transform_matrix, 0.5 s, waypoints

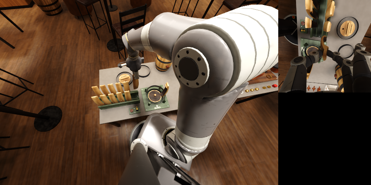R 347 411 335, 1 1 -100, 70 72 1, 9, tips 0 -18 175, 30 104 173, 0 15 177, -30 106 171. Base. Camera -7 185 918, 37 20 -91, 47 -88 0
matrix: -0.715 0.699 0.008 0.347 0.699 0.715 0.008 0.411 -0.001 0.012 -1.000 0.335; gripper: 0.009; thumb: 0.000 -0.018 0.175; index: 0.030 0.104 0.173; middle: 0.000 0.015 0.177; ring: -0.030 0.106 0.171
base: 0.000 0.000 0.000

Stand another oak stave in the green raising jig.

matrix: -0.999 0.033 0.007 0.396 0.033 0.999 0.001 0.330 -0.007 0.001 -1.000 0.347; gripper: 0.000; thumb: 0.000 -0.005 0.169; index: 0.030 0.109 0.170; middle: 0.000 -0.007 0.167; ring: -0.030 0.102 0.173
